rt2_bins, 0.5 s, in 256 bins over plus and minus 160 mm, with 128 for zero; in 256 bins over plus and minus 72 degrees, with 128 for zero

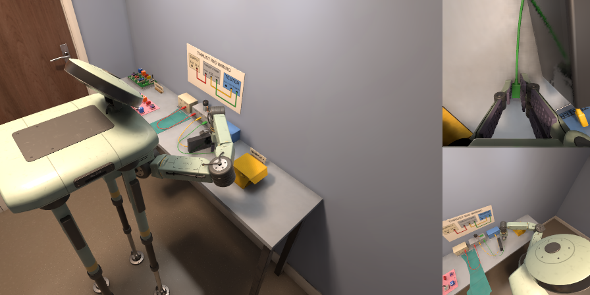R 620 -28 18, 0 0 -100, 53 85 0, 15. Base. Camera -142 -830 1044, 53 52 -67, 74 -67 5

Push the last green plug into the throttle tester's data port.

0 160 135 155 128 128 165 255 128 128 128
